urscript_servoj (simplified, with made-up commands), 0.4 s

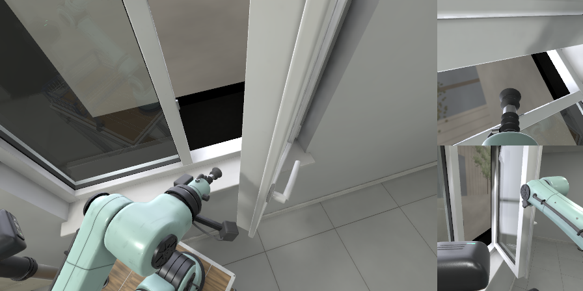R joints 1 -50 2 118 -6 49 -94, 467 -129 1551, 89 -8 -44, -45 -17 -88, 40. Camera 282 -258 1987, 47 30 -83, 48 -88 -5
servoj([0.0154, -0.8784, 0.0400, 2.0604, -0.1009, 0.8498, -1.6417])
rq_move(0)

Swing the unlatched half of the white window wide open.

servoj([0.2601, -0.7736, 0.2248, 2.0217, -0.1395, 0.8666, -1.4505])
